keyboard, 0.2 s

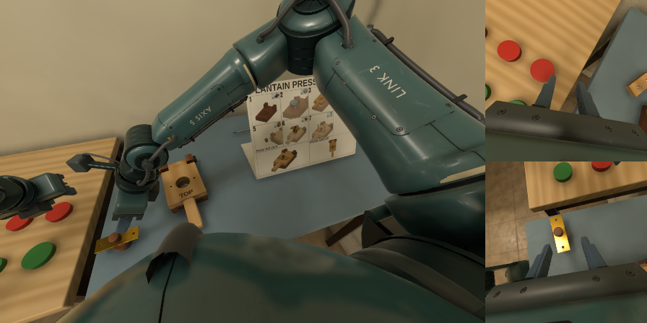R -271 357 156, -53 82 -20, -32 2 95, 53. L -478 375 216, -34 82 46, 80 0 59, 37. Base. Head -18 48. Camera 465, 0 74 67, 100 0 0

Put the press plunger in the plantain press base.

R> a10 f9 s16 e1 j1
